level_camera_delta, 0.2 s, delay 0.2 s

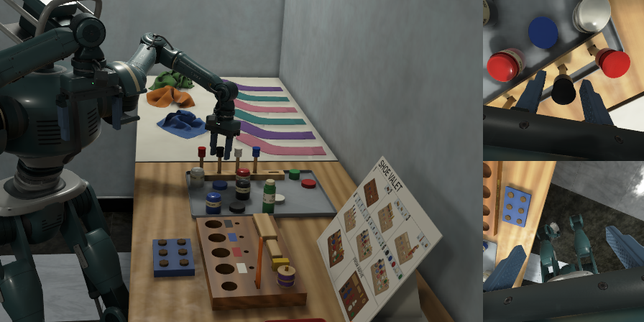R -293 461 1233, 0 100 0, -75 0 -66, 110. L -29 766 1876, -5 100 -7, -80 0 60, 47. Base. Camera 859, 2 39 92, 100 -5 0

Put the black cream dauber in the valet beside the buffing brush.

R500500500 L500500500500500499460 B500500500
